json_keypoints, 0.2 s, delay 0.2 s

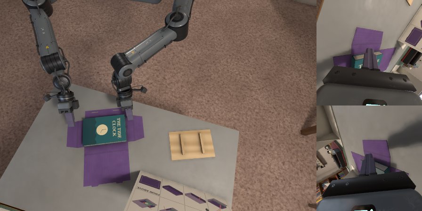R 795 -195 57, 73 16 -67, -64 -18 -74, 0. L 720 74 57, 55 21 -81, 78 23 59, 0. Base. Camera 975 200 890, -38 0 -93, -14 99 6
{"right": {"points": [708.2, -214.5, 136.9, 801.9, -193.6, 64.2, 789.1, -197.3, 49.3]}, "left": {"points": [653.5, 48.9, 153.5, 727.3, 76.4, 62.4, 711.8, 71.9, 50.6]}, "base": [0.0, 0.0, 0.000]}

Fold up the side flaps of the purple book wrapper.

{"right": {"points": [720.0, -256.0, 129.0, 813.8, -235.1, 56.5, 800.7, -238.8, 41.3]}, "left": {"points": [641.4, 91.2, 145.3, 715.5, 118.8, 54.5, 699.7, 114.2, 42.5]}, "base": [0.0, 0.1, 0.000]}
